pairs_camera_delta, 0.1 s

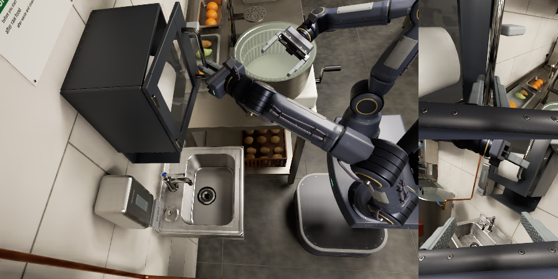R 233 -268 966, -71 69 -17, -71 -70 11, 110. L -14 -221 855, -64 -52 57, 73 -65 22, 14. Camera 2035, -16 -48 -86

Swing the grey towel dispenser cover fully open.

R: position x=+1 y=+0 z=+0 rotation rx=+0.1 ry=+0.0 rz=+0.0 | L: position x=+37 y=+13 z=-15 rotation rx=+0.6 ry=+1.9 rz=+3.4 grip=-14
